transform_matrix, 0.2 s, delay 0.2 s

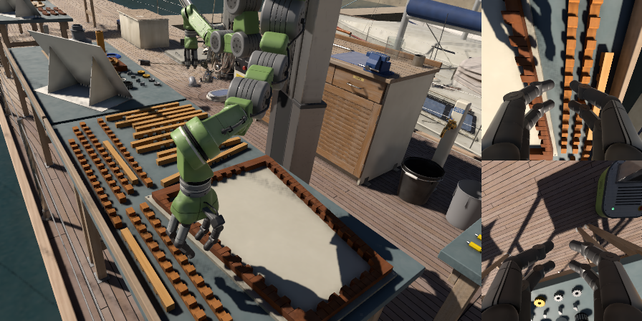R 219 -599 88, 0 0 -100, 0 100 0, 23, tips 18 -19 146, 18 19 146, -18 19 146, -18 -19 146. L 430 667 79, 0 0 -100, 94 34 0, 23, tips 18 19 146, 18 -19 146, -18 -19 146, -18 19 146. Base. Camera 531 1203 633, -28 -80 -52, -95 29 7
right matrix: -1.000 0.000 -0.001 0.219 0.000 1.000 -0.002 -0.599 0.001 -0.002 -1.000 0.088; gripper: 0.023; thumb: 0.018 -0.019 0.146; index: 0.018 0.019 0.146; middle: -0.018 0.019 0.146; ring: -0.018 -0.019 0.146
left matrix: -0.339 0.941 0.002 0.430 0.941 0.339 -0.002 0.667 -0.003 0.001 -1.000 0.079; gripper: 0.023; thumb: 0.018 0.019 0.146; index: 0.018 -0.019 0.146; middle: -0.018 -0.019 0.146; ring: -0.018 0.019 0.146
base: 0.000 0.000 0.000

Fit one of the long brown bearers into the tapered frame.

right matrix: -1.000 0.000 0.001 0.218 0.000 1.000 -0.002 -0.599 -0.001 -0.002 -1.000 0.089; thumb: 0.018 -0.019 0.147; index: 0.018 0.019 0.147; middle: -0.018 0.019 0.147; ring: -0.018 -0.019 0.147
left matrix: -0.339 0.941 0.003 0.435 0.941 0.339 -0.002 0.666 -0.003 0.002 -1.000 0.071; index: 0.018 -0.020 0.146; middle: -0.018 -0.020 0.146; ring: -0.018 0.020 0.146
